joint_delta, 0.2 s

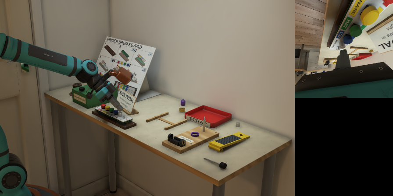R joints 19 -17 131 -43 40 69, 501 -254 72, 33 -58 -74, 87 49 0, 0. Base. Camera -677 -1452 737, 71 62 -35, 66 -75 -1

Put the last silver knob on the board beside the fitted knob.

R506500486516504473532 B500500500
